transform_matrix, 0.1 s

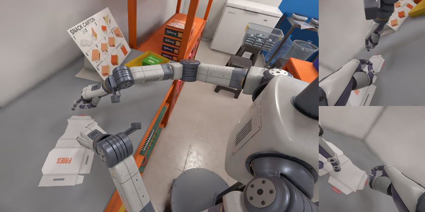R 710 103 45, 21 15 -97, 80 54 26, 0, tips 33 80 94, 29 110 121, 5 40 66, -10 37 62, -22 37 58. L 576 212 38, 25 -6 -97, -94 21 -26, 0, tips 33 -78 94, 29 -109 121, 5 -40 64, -10 -37 59, -22 -38 55. Base. Camera 282 397 579, 24 -65 -72, -88 -45 11
right matrix: -0.564 0.798 0.213 0.710 0.826 0.544 0.151 0.103 0.005 0.261 -0.965 0.045; gripper: 0.000; thumb: 0.033 0.080 0.094; index: 0.029 0.110 0.121; middle: 0.005 0.040 0.066; ring: -0.010 0.037 0.062; little: -0.022 0.037 0.058
left matrix: -0.221 -0.943 0.249 0.576 -0.975 0.214 -0.055 0.212 -0.002 -0.255 -0.967 0.038; gripper: 0.000; thumb: 0.033 -0.078 0.094; index: 0.029 -0.109 0.121; middle: 0.005 -0.040 0.064; ring: -0.010 -0.037 0.059; little: -0.022 -0.038 0.055
base: 0.000 0.000 0.000

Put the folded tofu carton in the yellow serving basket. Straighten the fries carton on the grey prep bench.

right matrix: -0.571 0.793 0.211 0.710 0.821 0.553 0.144 0.103 -0.002 0.255 -0.967 0.033; thumb: 0.033 0.078 0.095; index: 0.029 0.111 0.121; middle: 0.005 0.041 0.064; ring: -0.009 0.038 0.059; little: -0.021 0.038 0.055
left matrix: -0.221 -0.943 0.250 0.576 -0.975 0.214 -0.055 0.212 -0.002 -0.256 -0.967 0.027; thumb: 0.033 -0.079 0.094; little: -0.022 -0.038 0.054
